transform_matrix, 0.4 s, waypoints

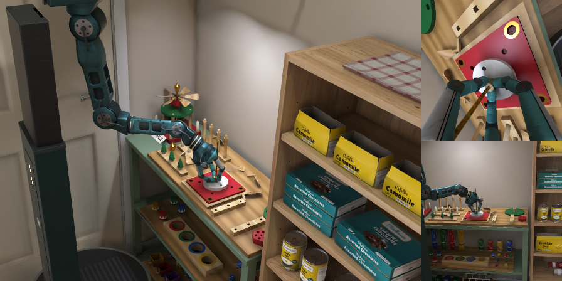R 448 -261 72, 34 -17 -93, -49 81 -33, 13, tips 0 -16 152, 10 6 150, -14 8 152. Base. Camera -426 -1694 1193, 44 75 -50, 87 -49 4
matrix: -0.802 -0.495 0.335 0.448 -0.568 0.805 -0.170 -0.261 -0.186 -0.326 -0.927 0.072; gripper: 0.013; thumb: 0.000 -0.016 0.152; index: 0.010 0.006 0.150; middle: -0.014 0.008 0.152
base: 0.000 0.000 0.000

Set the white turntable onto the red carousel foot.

matrix: -0.802 -0.495 0.335 0.448 -0.568 0.805 -0.170 -0.261 -0.185 -0.327 -0.927 0.072; gripper: 0.018; thumb: 0.000 -0.020 0.152; index: 0.013 0.007 0.150; middle: -0.017 0.010 0.152
